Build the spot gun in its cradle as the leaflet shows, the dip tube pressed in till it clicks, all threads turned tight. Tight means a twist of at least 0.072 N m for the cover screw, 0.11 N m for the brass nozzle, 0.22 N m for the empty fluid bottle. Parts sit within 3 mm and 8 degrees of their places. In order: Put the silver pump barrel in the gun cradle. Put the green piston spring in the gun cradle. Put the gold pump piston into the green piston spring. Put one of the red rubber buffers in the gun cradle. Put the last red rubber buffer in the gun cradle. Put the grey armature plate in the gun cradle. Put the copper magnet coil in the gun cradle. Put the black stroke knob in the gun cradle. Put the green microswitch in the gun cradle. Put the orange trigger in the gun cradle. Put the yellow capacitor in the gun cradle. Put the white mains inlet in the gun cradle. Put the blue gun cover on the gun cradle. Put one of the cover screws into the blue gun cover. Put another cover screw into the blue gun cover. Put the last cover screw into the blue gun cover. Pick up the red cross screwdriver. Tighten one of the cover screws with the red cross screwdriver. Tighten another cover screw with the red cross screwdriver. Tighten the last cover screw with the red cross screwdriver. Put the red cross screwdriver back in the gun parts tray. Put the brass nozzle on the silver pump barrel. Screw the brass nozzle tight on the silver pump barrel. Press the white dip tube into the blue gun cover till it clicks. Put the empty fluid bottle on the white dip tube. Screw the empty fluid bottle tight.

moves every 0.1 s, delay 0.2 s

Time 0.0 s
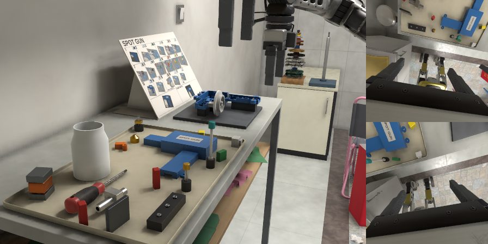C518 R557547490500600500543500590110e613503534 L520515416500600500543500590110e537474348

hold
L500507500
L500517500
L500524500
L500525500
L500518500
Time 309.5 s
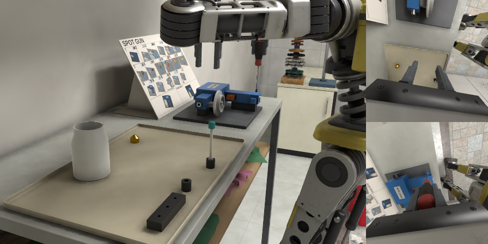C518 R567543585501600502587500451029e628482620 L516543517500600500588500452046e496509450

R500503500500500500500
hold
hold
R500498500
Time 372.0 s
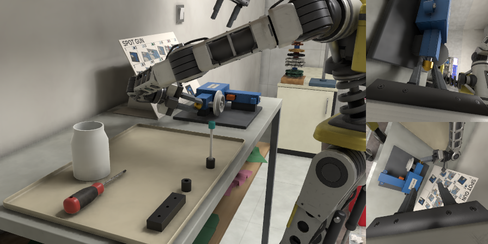C518 R530515574460590484414457473054e611491617 L513582552591534523538409483025e501535485

L500501503510500524500e489481469
L500502503514500530500
L499502503515499532500
L499502503515500533500
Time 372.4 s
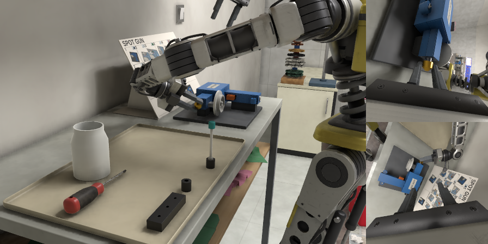C518 R530515574460590484414457473054e611491616 L513582553582551526556421475025e498530478

L498502503515500534500
L498502503515500533500e500483473
L498502503514500532500
L498502503513500531500
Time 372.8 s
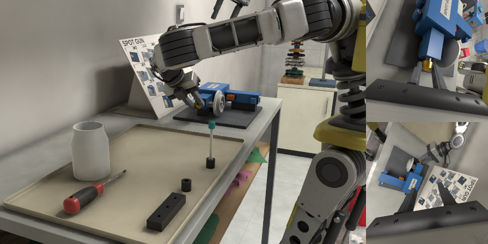C518 R530515574460590484414457473054e611491616 L512582553549577541586465462025e496523462

L498501503512500528500e502495488
L498501503512501525500
L498501503511501523500
L498500503509501520500
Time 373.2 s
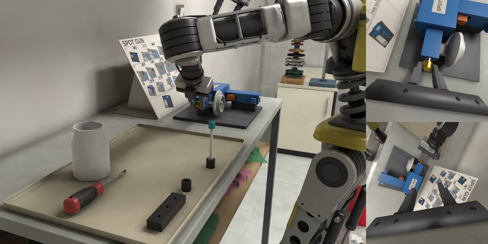C518 R531515574460590485414457473054e611491617 L512582553511581557590515460025e497518453

L499500503507500516500
L499500503504500510500
hold
hold
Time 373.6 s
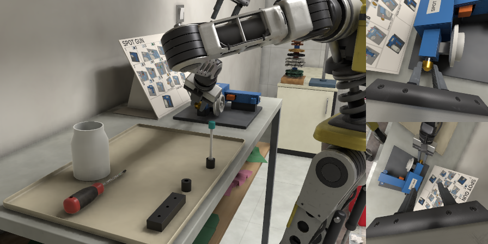C518 R530515574460590484414457473054e611491617 L511582553488572568581547464025e498522450

hold
L499500501
L498500500
L497500499501500500500
L497500497
L497500497
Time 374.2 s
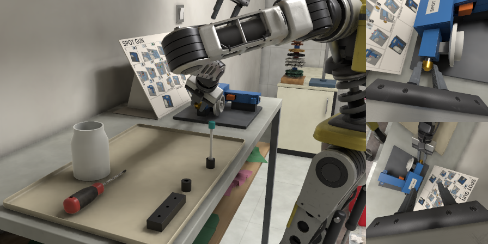C518 R530515574460590484414457473054e611491617 L511582553486571569579549464025e499523449

hold
hold
L498500499
L499500501499500501510
L499500501499500501509
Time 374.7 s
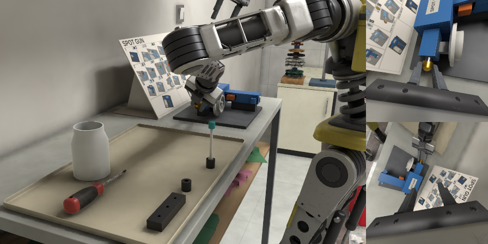C518 R530515574460590484414457473054e611491617 L511582553487571570579550465025e499523448

L500500500499500498500
L501501499496499489500
L501502499491499480500
L501501500489500476500
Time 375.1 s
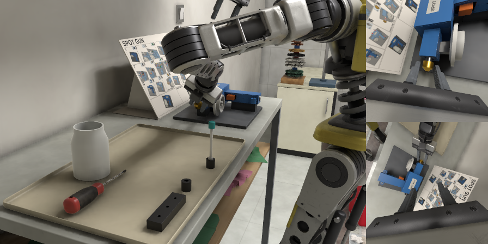C518 R530515574460590484414457473054e610491616 L511582553489573568581546464034e499523449

L501500500490500476500e496492510
L502500500490500475500e498503509
L503500499489500474500e500514511
L503500499486500467500e501524519
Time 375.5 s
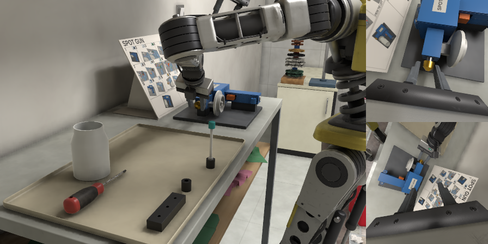C518 R530515574460590484414457473054e611491617 L511583553515582556591510460034e497517453

L504500499482500458500
L505498500482500455500
L503497500483500459500
L502497499484500463500
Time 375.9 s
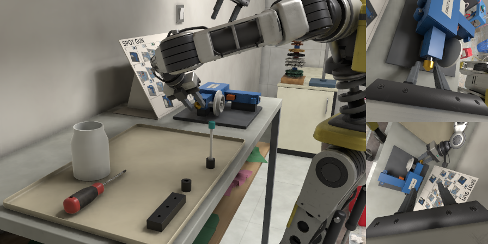C518 R530515574460590485414457473054e611491617 L512583553559572536581453464034e497526462

L501498499487500468500
L500499499490500476466
L500500499494500488500
L500500499
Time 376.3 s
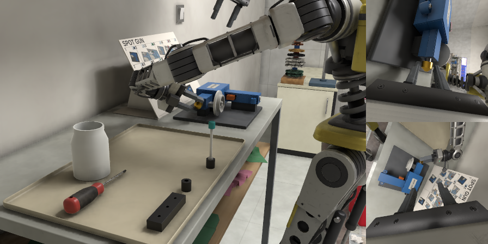C518 R530515574460590485414457473054e611491616 L513582553589539523543412479034e500535481

hold
L499501499501500504500
L499502500505500513500
L499502500509499524500e488483467
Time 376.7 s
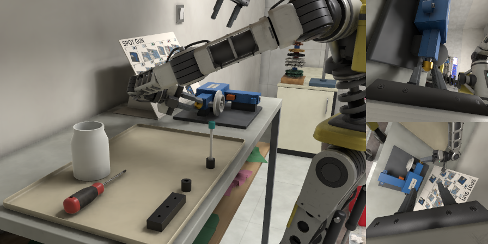C518 R530515574460590484414457473054e611491616 L513581553591534522538409482025e502537485

L498503500513499532500
L497503500515500537500
L497503500517500541500
L496504500518500545500e498476459
